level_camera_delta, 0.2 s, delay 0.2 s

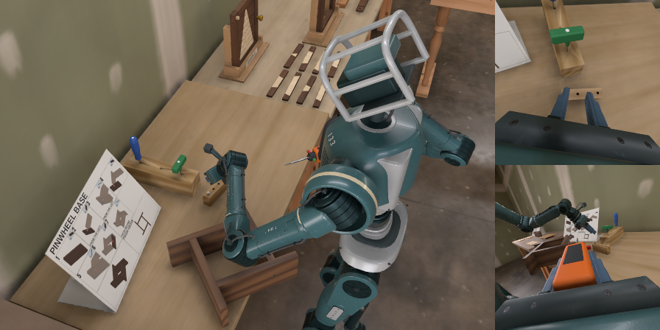R 245 1263 1312, -92 1 -38, -38 0 92, 42. L -140 1303 1245, -40 79 47, 76 -1 65, 30. Base. Camera 2240, -1 71 71, 100 2 0

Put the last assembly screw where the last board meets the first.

R500499500500500500490 L493507500
